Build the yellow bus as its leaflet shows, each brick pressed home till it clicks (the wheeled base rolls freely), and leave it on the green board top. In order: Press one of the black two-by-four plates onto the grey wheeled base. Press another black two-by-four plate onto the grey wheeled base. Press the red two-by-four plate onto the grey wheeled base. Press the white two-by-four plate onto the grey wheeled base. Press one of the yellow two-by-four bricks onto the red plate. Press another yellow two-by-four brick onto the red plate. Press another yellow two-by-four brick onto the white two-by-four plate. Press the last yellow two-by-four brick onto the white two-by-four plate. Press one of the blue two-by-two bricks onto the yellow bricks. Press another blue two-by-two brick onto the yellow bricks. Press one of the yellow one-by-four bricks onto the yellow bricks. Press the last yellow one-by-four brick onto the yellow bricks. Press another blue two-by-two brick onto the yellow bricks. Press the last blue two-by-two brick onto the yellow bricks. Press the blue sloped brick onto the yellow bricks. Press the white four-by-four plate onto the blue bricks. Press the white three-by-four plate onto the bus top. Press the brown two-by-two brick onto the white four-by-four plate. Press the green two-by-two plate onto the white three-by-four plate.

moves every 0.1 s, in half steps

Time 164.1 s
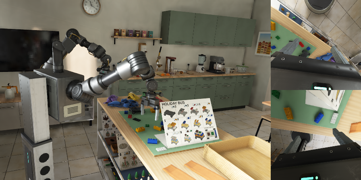C515 R530631558500600500571500429110e506538505 L446606653500600500429500570110e382512659

hold
R515478489506496498500
R541444474517488495500
R557420460525484492500
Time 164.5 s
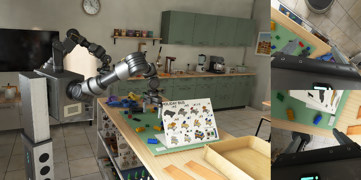C515 R534626556501600505573502432110e504538499 L446606653500600500429500570110e383512659

R561412454527482491500 L498498496
R562412456524482490500
R563412460523482488500
R564412462524482485500
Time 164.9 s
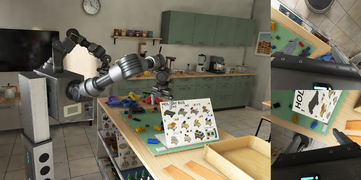C515 R548606546507596526583509445110e497539486 L446606652500600500429500570110e382512659

R563412460524482485500
R565418455524482485500
R570428450524484485500
R567444454520486485500
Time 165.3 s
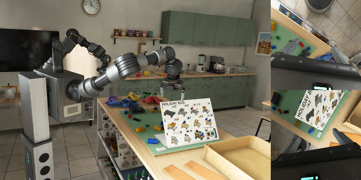C515 R562590536512589544590509457110e494538482 L446606652500600500429500570110e382512659

R560458461518488486500
R548474469512490488500
R537490474509494492500
R525496483507496495500
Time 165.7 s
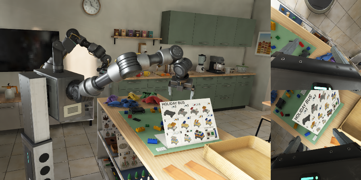C515 R571585530515584553593506464110e495537485 L446606653500600500429500570110e382512659

R512500493
hold
hold
hold
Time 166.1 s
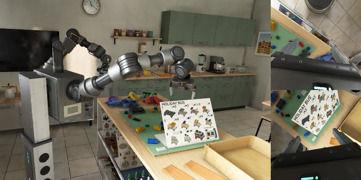C515 R572585530515583554593506465110e496538485 L446606653500600500429500570110e382512659

hold
hold
R500496500 L500496500
R498484501e498484496 L500484500e500484500
R498466501e498468496 L498466501e500466500
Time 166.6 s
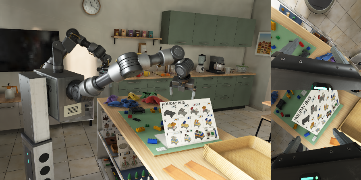C515 R572584529515583553593506464110e496537485 L446605653500600500429500571110e382511659

R497450499e499454498 L498452501e500454500
R497442499e498448505 L498444501e497450497
R500444500e498448505 L500444500e497450497
R501452502e501454502 L500452500e499454498
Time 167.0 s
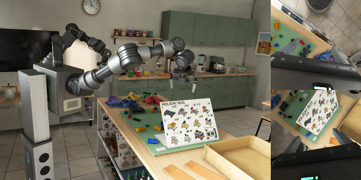C515 R572573529515583554593506464110e496526486 L446594653500600500429500570110e382501658

R500458500e499458498 L500458500e500456500
R500458500e499456498 L500458500e500456500
R500454500e500454500 L500454500e500456500
R498454501e500456500 L498456501e500456500
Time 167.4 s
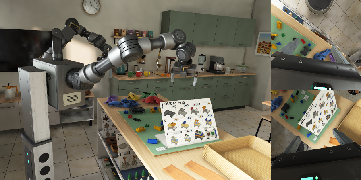C515 R572564529515583553593506464110e496517486 L446585653500600500429500570110e382492658

R498462501e499462494 L498464501e503460503
R498478501e501476491 L498480501e504470505
R500494500
hold
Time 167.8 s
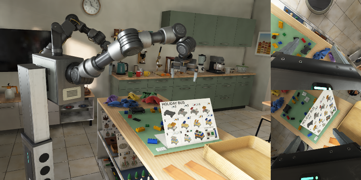C515 R572559529515583553593506464110e496512485 L445580653500600500429500570110e383486659

hold
hold
hold
B501500499
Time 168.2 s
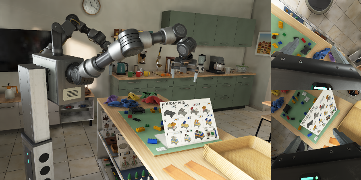C515 R572559529515583553593506464110e496512485 L446580653500600500429500570110e383486659

B505500491
B513500477
R504500498 L504500500 B523499461
B532499448
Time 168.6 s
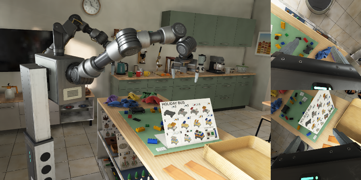C515 R572559521519583552591506459110e495512481 L453580651500600500433500575110e392486662

R508506499 L509502501 B538498438
L506502499 B542497430
R501500497 B544497425
B545497426
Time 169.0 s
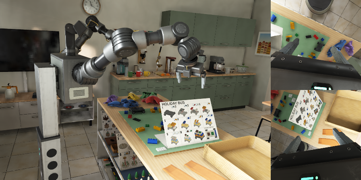C515 R573559493528583548581506442110e489512469 L483580644500600500449500586110e423486667

B543497430
B540497434
B534498444
B526499458
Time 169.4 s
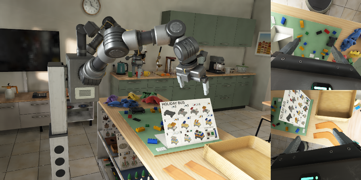C515 R569559469536583542570506429110e481512459 L506580634500600500465500594110e454486665

R496498502 B517499473
R493496505 B508500486
R494494507 L492498506 B502500492
B500500486
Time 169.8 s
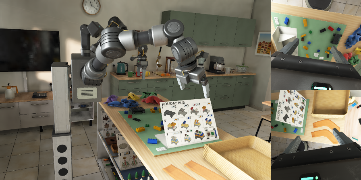C515 R567560460539583540565506424110e479512457 L515580628500600500472500596110e463486664

L497498503 B500500473
R498502496 B500500460
R499504492 L503500492 B500500450
R496502491 B500500441
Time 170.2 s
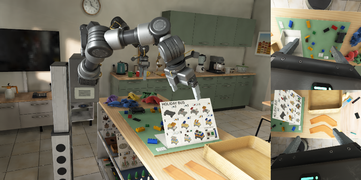C515 R555559448542583536558506419110e465512450 L518580620500600500480500598110e471486658

L496498495 B499500434
B499500427
R496496502 L496498502 B500500422
B500500419
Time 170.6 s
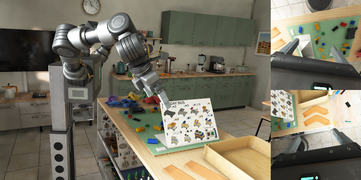C515 R520559418549583526539506408110e435512442 L522580594500600500502500600110e483486644

B500500417
B500500419
R498500501 B500500421
B500500426
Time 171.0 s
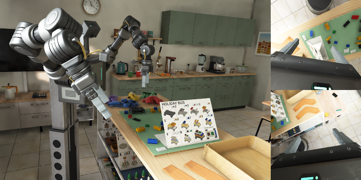C515 R477560395554583514516506401110e401512440 L521580566500600500525500597110e495486625

B500500431
B500500439
B500500447
R504500500 B500500458
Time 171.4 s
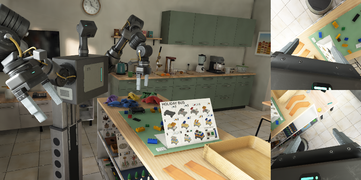C515 R441559387556583504498506400110e374512443 L515580547500600500542500591110e500486608

R505500502 L503500503 B500500469
B500500481
R504498505 L502500506
R506498504
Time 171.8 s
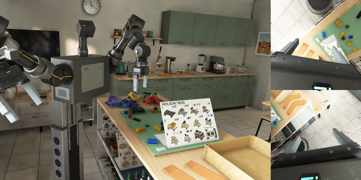C515 R428559385556583500491506401110e365512446 L512580540500600500548500588110e501486603

R505498502
hold
L500500500
hold
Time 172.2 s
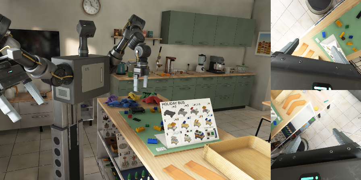C515 R429559385556583500492506401110e365512446 L513580540500600500548500588110e501486603

hold
hold
L505498507500498500500
L524484535500488500500
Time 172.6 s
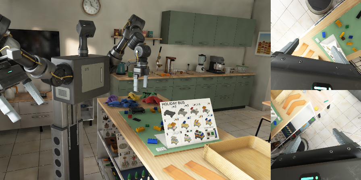C515 R429559385556583500492506401110e366512446 L513580541500600500548500588110e501486603

L545470570500478500465
L559468592500472500500
L562474600500472500500e525492589
L565486601500472500500e545510590
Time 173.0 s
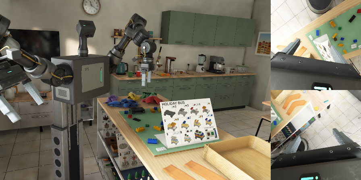C515 R429559385556583500492506401110e366512446 L523574557500600500532500595096e505483619

L566498598500470500500e554524590
L562514593502470499500e557534582
L559526588502470499500e557544578
L555540583502472499500e556550570
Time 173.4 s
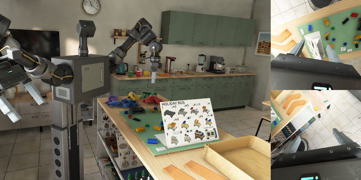C515 R429559385556583500492506401110e366512446 L536576576500600499511501599075e517490637

L552554580500472500500e554558566
L539570577502472499500e553564562
L526582571502470499500e547562558
L509586568502470499500e542566558
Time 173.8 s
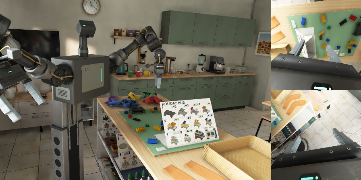C515 R429559385556583500492506401110e366512446 L544587590500600500494500600075e527502650

L494588568500472500500e538572562
L479588568500472500500
L466588569500472500500
L460588569500470500500e520574561
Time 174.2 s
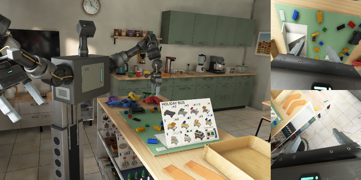C515 R429559385556583500492506401110e366512446 L541608606500600500471500596075e533516663

L457588568500470500500e517578560
L457588568500470500500
L457586568500472500500
L455586567500472500500e502578556
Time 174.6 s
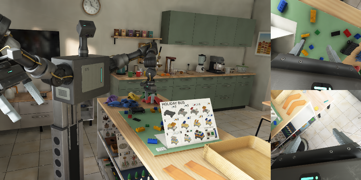C515 R429559385556583500492506401110e366512446 L532626619500600500452500587075e536531675

L456588569500472500500e497588558
L456588569500472500500
L456588569500472500500
L457586568500470500500e471586560
